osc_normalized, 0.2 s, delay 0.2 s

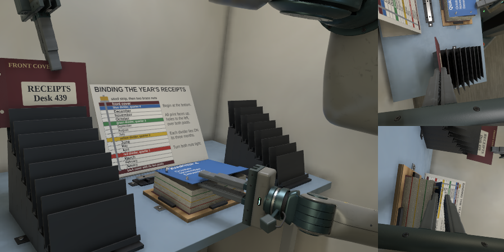R 401 106 92, 92 38 -1, 1 1 100, 14. L 637 403 329, -21 -21 -96, -96 -14 24, 2. Base. Camera -177 580 383, 80 -57 -21, -56 -82 10

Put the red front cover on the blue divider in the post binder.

[-0.044, -0.023, 0.028, 0.014, -0.060, 0.001, 0.78, 0.057, -0.230, 0.101, 0.000, 0.000, 0.000, 1.00, 0.000, 0.000, 0.000]
